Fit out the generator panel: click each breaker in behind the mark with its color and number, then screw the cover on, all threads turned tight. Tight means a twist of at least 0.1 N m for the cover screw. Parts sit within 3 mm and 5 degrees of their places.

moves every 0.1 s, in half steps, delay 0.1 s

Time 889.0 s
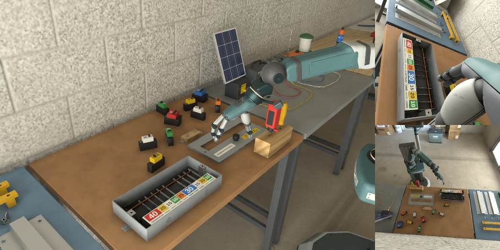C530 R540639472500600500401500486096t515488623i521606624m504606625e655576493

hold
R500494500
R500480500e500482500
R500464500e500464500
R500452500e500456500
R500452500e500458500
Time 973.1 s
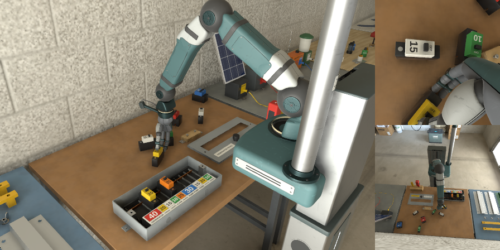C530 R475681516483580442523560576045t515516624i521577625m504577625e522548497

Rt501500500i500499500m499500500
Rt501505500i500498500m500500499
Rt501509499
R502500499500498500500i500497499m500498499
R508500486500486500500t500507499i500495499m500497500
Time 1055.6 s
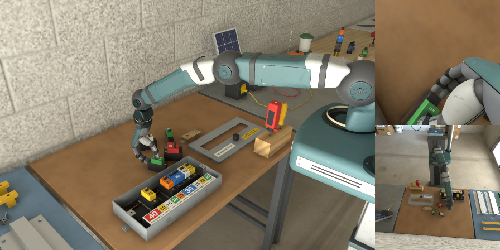C530 R469681498555580475427560533042t515518624i522574625m504575625e532579470

R505500510500534500500
R505500506500518500500
Rt501505500i499497500m500498500
Rt500502500i500499500m500499500
R500500500500500500500t500499500i500501500m500501500
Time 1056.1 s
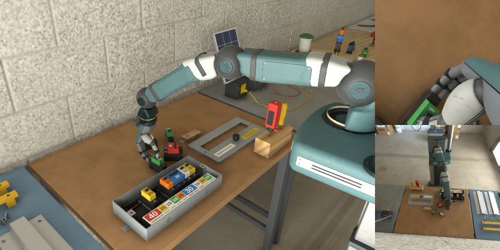C530 R470681500546580461439560551042t515518624i522574625m504575625e533576472

Rt500497500i500503500m500504500
R500500500t500495500i500505500m500506500
Rt500494500i500507500m500506500
Rt500497500i500505500
hold
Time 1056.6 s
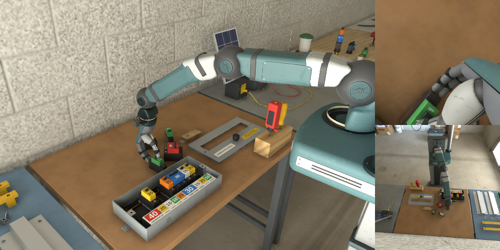C530 R470681500546580461439560551053t515512624i521579625m504580625e533576472

R500494500
R500470500
R500446500501500502500t500499500i500501500m500501500
R506446495509502517500
R514462489517504532500m500501500
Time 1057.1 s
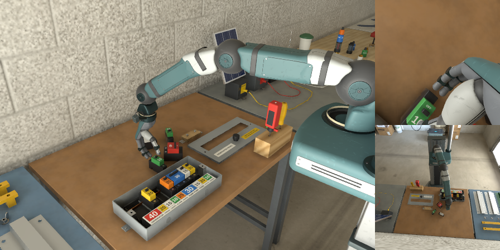C530 R470675500545581462438559552056t515511624i521582625m504582625e533570472

R523482486524504547500
R528498483528506559500
R529506481528506559500
R524508484523504549500
R514506489515502532500
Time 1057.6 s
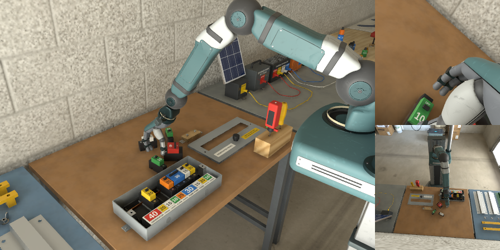C530 R473671497504598481424515563058t515510624i521583625m504583625e539542469

hold
R500500500501500504500
hold
R500502500500500500500
hold
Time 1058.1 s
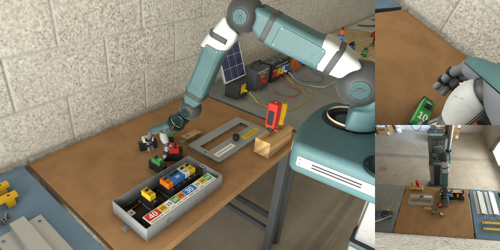C530 R475672496489599487423500564058t515510624i521583625m504583625e539541469

R501512498
R501530498
R500538500
R500534500t500502500i500498500m500499500
R502522501t500505500i500495500m500495500
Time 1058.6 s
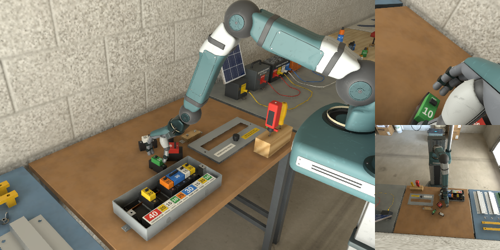C530 R475677496489599487423500564058t515510624i521583625m504583625e537546470

R500510500t500505500i500495500
Rt500505500i500495500m500495500
Rt500504500i500495500m500495500
Rt500504500i500497500
Rt500504500i500498500m500499500
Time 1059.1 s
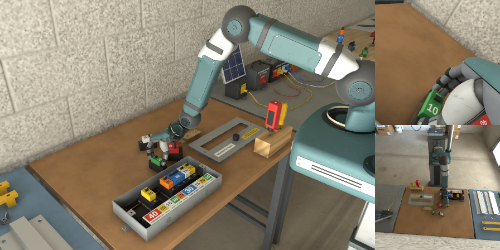C530 R475680495489599487423500564046t515516624i521577625m504577625e536549470

Rt501514498i499491499m500496499
Rt502524495i499484497m500492498
R500478500t502527493i499482496m500491497
R500444500t502529492i500480495m500489497
R504416499m500489497
R514404496
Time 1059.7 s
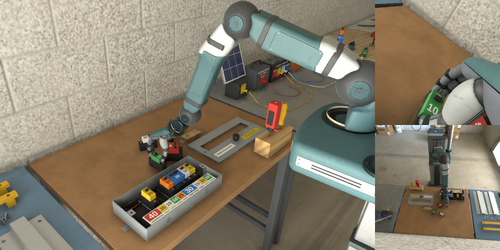C530 R475675496489599487423500564039t515520624i521574625m504574625e538544469

R537414488t503529492
R569432479498502499500
R596452472498504499500
R610468466500506500500
R608490468
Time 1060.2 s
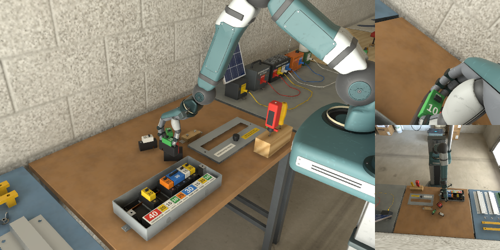C530 R488655491489599488425499566039t515519624i522573625m504574625e549523465

R594510472499504498500
R562532481499504498500
R528552492
R506546500
R499522502
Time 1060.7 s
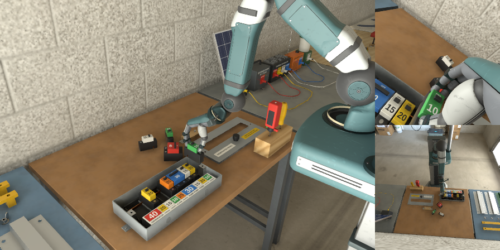C530 R509659485488599488427500568039t515519624i522573625m504574625e551521467

hold
hold
R500502500
R500514500
R501530498
